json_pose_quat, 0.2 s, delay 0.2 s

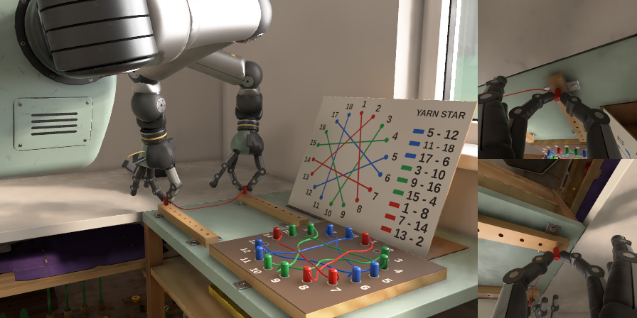R 398 193 46, 23 14 -96, -27 96 7, 7, tips 0 -14 144, 23 88 140, 0 10 146, -23 88 140. L 624 155 45, -22 -17 -96, 81 -58 -8, 7, tips 0 13 145, 23 -84 142, 0 -12 146, -23 -89 140. Base. Camera -129 -716 313, 63 76 -17, 77 -64 0
{"right": {"position": [0.398, 0.193, 0.046], "rotation": [0.124, -0.128, 0.983, 0.053], "gripper": 0.007, "thumb": [0.000, -0.014, 0.144], "index": [0.023, 0.088, 0.140], "middle": [0.000, 0.010, 0.146], "ring": [-0.023, 0.088, 0.140]}, "left": {"position": [0.624, 0.155, 0.045], "rotation": [0.027, 0.880, 0.455, -0.136], "gripper": 0.007, "thumb": [0.000, 0.013, 0.145], "index": [0.023, -0.084, 0.142], "middle": [0.000, -0.012, 0.146], "ring": [-0.023, -0.089, 0.140]}, "base": [0.000, 0.000, 0.000]}

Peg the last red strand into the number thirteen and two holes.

{"right": {"position": [0.398, 0.193, 0.056], "gripper": 0.000, "thumb": [0.000, -0.004, 0.140], "index": [0.023, 0.083, 0.143], "middle": [0.000, -0.005, 0.139], "ring": [-0.023, 0.079, 0.144]}, "left": {"position": [0.623, 0.155, 0.055], "gripper": 0.000, "thumb": [0.000, 0.003, 0.141], "index": [0.023, -0.078, 0.144], "middle": [0.000, 0.003, 0.140], "ring": [-0.023, -0.084, 0.143]}}
